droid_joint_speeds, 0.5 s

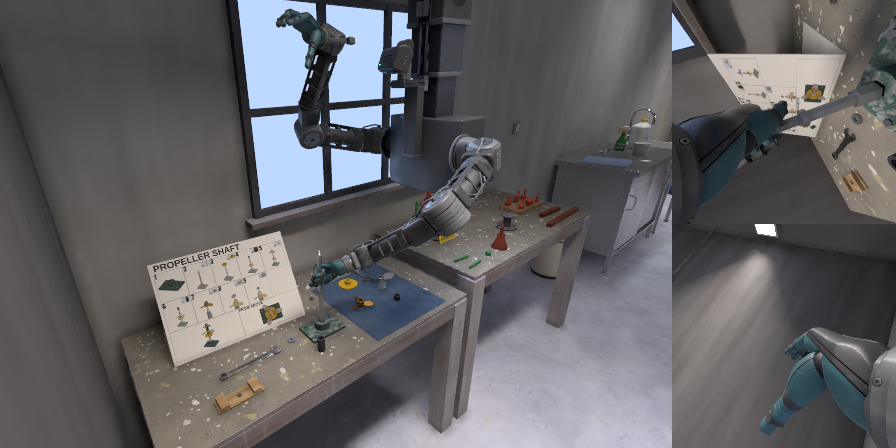R joints 97 11 -34 92 35 -76 37, 566 4 935, 70 42 -58, 56 18 81, 96, tips 15 -12 123, 21 106 124, 4 106 125, -13 107 122. L joints 75 20 -125 95 -24 -57 45, 574 3 193, 91 21 -36, -22 98 2, 0, tips 54 -100 78, 23 -46 56, 5 -44 53, -12 -42 47. Torso joints 488. Base. Camera 1126 895 851, -55 -74 -37, -79 61 -3

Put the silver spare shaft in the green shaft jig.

[0.00, 0.00, 0.00, 0.00, 0.00, 0.00, 0.00, 0.00, 0.000, 0.000, 0.000, 0.000, 0.000, 0.000, 0.000, 0.000, 0.000, 0.000, 0.000, 0.000, -0.06, -0.01, 0.00, -0.06, -0.07, 0.01, 0.04, 1.00, 0.000, 0.000, 0.000, 0.000, 0.000, 0.000, 0.000, 0.000, 0.000, 0.000, 0.000, 0.000, 0.000, 0.000, 0.000, 0.000]
